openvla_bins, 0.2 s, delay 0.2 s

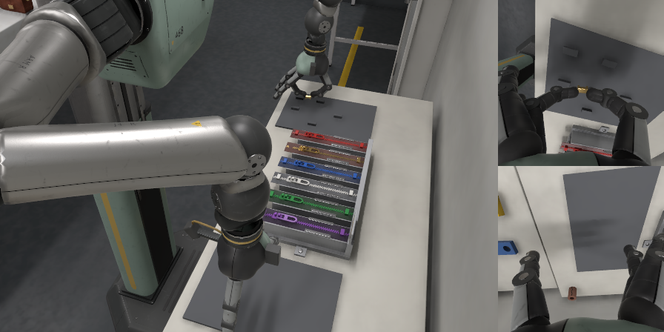R -8 205 723, 1 74 68, 32 -64 69, 126, tips 0 -76 145, 23 102 130, 0 74 147, -23 103 129. L 174 -208 1290, -4 74 68, 99 11 -6, 10, tips 0 17 129, 23 -91 137, 0 -11 131, -23 -93 137. Base. Camera 761, 0 -74 -67

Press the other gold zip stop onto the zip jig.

128 129 128 128 128 128 255 128 128 128 128 128 128 128 128 128 128 128 128 118 149 98 127 89 93 0 128 128 128 128 128 128 128 128 128 128 128 128 128 128 128
